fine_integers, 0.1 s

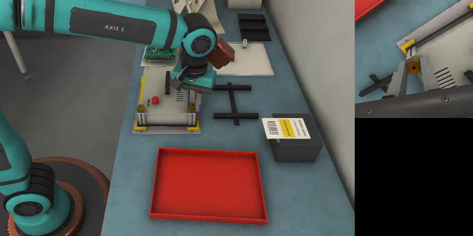R 552 181 81, 0 0 -100, -97 22 0, 23. Camera 582 -466 671, -8 70 -70, 99 11 0
55217,18118,8053,19570,-24544,-12,2323

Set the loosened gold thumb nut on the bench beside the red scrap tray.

56092,17235,9136,17852,-25910,15,0
